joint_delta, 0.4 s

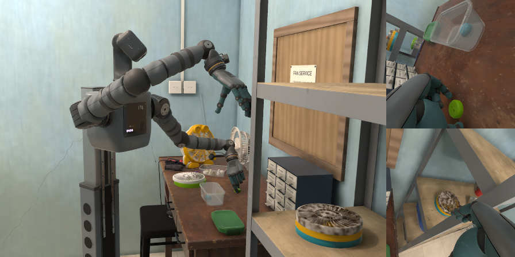R joints 115 5 -77 67 -106 96 -120, 514 42 1201, 0 0 -100, 100 0 0, 96, tips 15 -12 123, 21 106 124, 4 106 125, -13 107 122, -28 104 102. L joints -12 46 39 58 85 -85 -125, 287 520 766, 31 15 -94, -43 90 0, 31, tips 15 -15 124, 15 -78 125, 6 -44 74, -10 -40 66, -22 -39 60. Torso joints 736. Camera 1054 -960 1328, -56 81 -16, 82 57 1

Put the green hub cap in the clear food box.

R500498500496500500499500 L509501493484498503490499t500500500i500500500m500500500r500500500l500500500
